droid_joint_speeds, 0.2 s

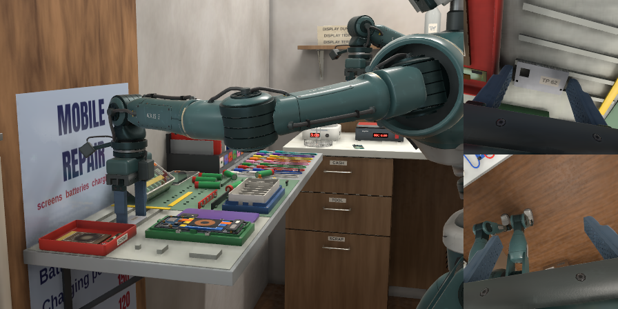R joints 101 78 -76 119 -75 110 -136, 346 -348 1101, 1 0 -100, 0 -100 0, 110. L joints 75 53 -74 68 80 -90 29, 544 411 920, 0 1 -100, 26 -97 -1, 73. Torso joints 401. Base. Camera -188 1239 1230, 51 -84 -17, -86 -52 -1

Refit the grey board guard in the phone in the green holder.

[0.00, 0.00, 0.00, 0.00, 0.00, 0.00, 0.00, 0.00, 0.00, 0.00, 0.00, -0.01, 0.00, 0.00, 0.00, 0.51, 0.000, 0.000, 0.000, 0.00]
